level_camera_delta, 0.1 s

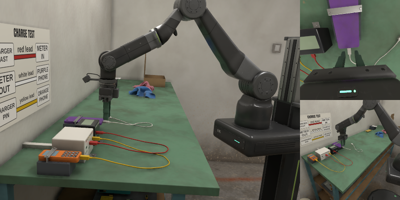R -160 296 1044, 0 100 0, 2 0 100, 29. Base. Camera 368, 1 21 98, 100 -6 0

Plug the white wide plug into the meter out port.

R495485541500510500500
